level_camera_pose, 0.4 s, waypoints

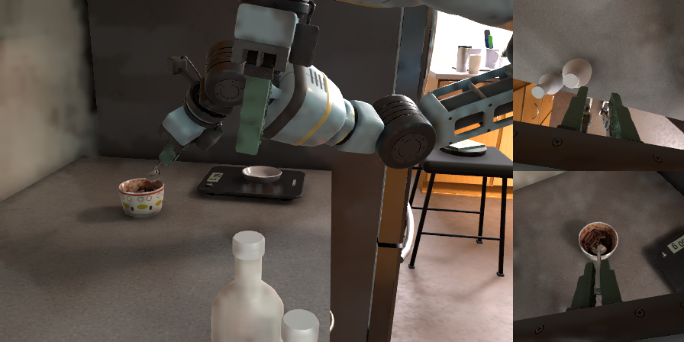R -143 230 777, -51 72 47, 50 -19 84, 8. L -4 115 458, -15 99 1, 11 1 99, 30. Camera 363, 1 31 95, 100 -2 0
R464558444449572547550481584008 L499529365485599501511501599030

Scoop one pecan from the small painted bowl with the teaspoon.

R464558445450574545550482585000 L499529365486599501511501599030
